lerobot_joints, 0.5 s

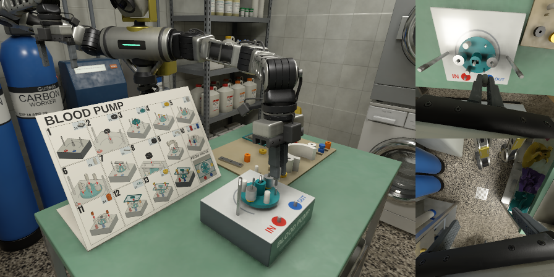R joints 122 52 -90 128 -59 98 -102, 296 -172 314, 0 0 -100, 0 100 0, 110. L joints 80 61 -75 48 77 -86 40, 500 586 146, 8 11 -99, -81 59 0, 11. Torso joints 476. Base. Camera 1026 580 440, -88 -26 -40, -29 96 1
{"right_j1.pos": 122.0, "right_j2.pos": 52.3, "right_j3.pos": -90.0, "right_j4.pos": 128.0, "right_j5.pos": -59.0, "right_j6.pos": 97.6, "right_j7.pos": -102.2, "right_grip.pos": 100, "left_j1.pos": 80.2, "left_j2.pos": 61.2, "left_j3.pos": -75.0, "left_j4.pos": 47.7, "left_j5.pos": 77.4, "left_j6.pos": -85.6, "left_j7.pos": 39.6, "left_grip.pos": 10, "t1.pos": 476.0, "forward.pos": 0.0, "left.pos": 0.0, "turn_left.pos": 0.0}

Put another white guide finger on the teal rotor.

{"right_j1.pos": 122.0, "right_j2.pos": 52.3, "right_j3.pos": -90.0, "right_j4.pos": 127.9, "right_j5.pos": -59.0, "right_j6.pos": 97.5, "right_j7.pos": -102.2, "right_grip.pos": 100, "left_j1.pos": 78.2, "left_j2.pos": 60.1, "left_j3.pos": -74.9, "left_j4.pos": 45.9, "left_j5.pos": 77.6, "left_j6.pos": -83.1, "left_j7.pos": 39.1, "left_grip.pos": 0, "t1.pos": 476.0, "forward.pos": 0.0, "left.pos": 0.0, "turn_left.pos": 0.0}
